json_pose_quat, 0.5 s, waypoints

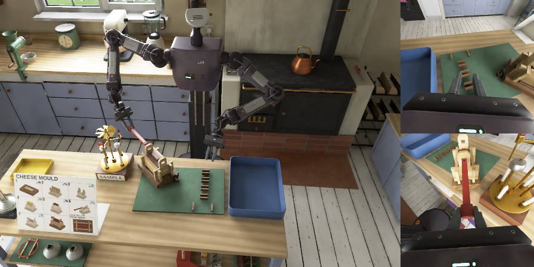R 309 -376 166, 51 51 -69, 71 -71 0, 27. L 530 138 170, 75 -23 -62, -30 -95 -1, 26. Base. Camera 1736 245 1409, -75 -10 -66, -11 99 -2
{"right": {"position": [0.309, -0.376, 0.166], "rotation": [0.150, -0.848, -0.353, -0.365], "gripper": 0.027}, "left": {"position": [0.530, 0.138, 0.170], "rotation": [0.062, 0.889, -0.139, 0.432], "gripper": 0.026}, "base": [0.000, 0.000, 0.000]}

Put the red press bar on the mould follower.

{"right": {"position": [0.309, -0.376, 0.153], "rotation": [0.149, -0.849, -0.353, -0.363], "gripper": 0.000}, "left": {"position": [0.530, 0.138, 0.169], "rotation": [0.062, 0.889, -0.138, 0.433]}}
